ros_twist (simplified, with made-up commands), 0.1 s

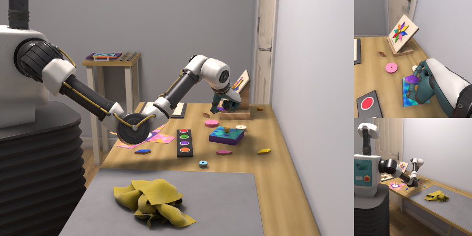R 607 -346 90, -2 35 -93, 100 5 0, 11, tips 17 28 106, 18 64 108, 7 45 66, -10 42 58, -21 41 53. Base. Camera -326 -1405 568, 54 77 -33, 82 -58 -1

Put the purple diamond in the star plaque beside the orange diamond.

twist: {linear: {x: 0.069, y: 0.221, z: -0.019}, angular: {x: 0.01, y: 0.04, z: 0.69}}
gripper: {position: 0.007}
thumb: {thumb_x: 0.000, thumb_y: 0.000, thumb_z: 0.000}
index: {index_x: 0.000, index_y: 0.000, index_z: 0.000}
middle: {middle_x: 0.000, middle_y: -0.010, middle_z: 0.009}
ring: {ring_x: 0.001, ring_y: 0.000, ring_z: 0.010}
little: {little_x: 0.000, little_y: 0.000, little_z: 0.000}
cmd_vel: {linear: {x: 0.000, y: 0.000}, angular: {z: 0.00}}
